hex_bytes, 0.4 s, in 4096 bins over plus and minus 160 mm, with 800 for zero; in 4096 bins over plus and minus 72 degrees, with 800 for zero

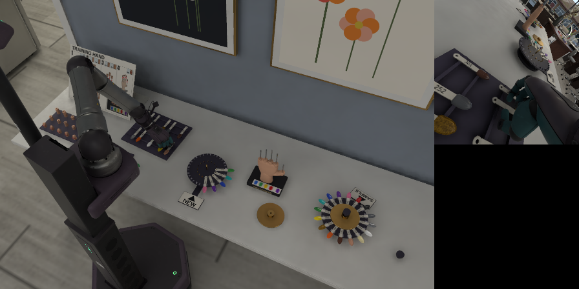R -319 1487 1214, 0 100 -1, 86 0 -50, 7, tips 18 31 106, 18 63 108, 7 43 68, -10 41 59, -22 41 54. Base. Camera 1501, -3 78 63, 100 4 0

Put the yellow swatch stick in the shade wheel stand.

8017FC77F800800800ED88008008008008008007F380D8298017FE8287FC80081F800800800
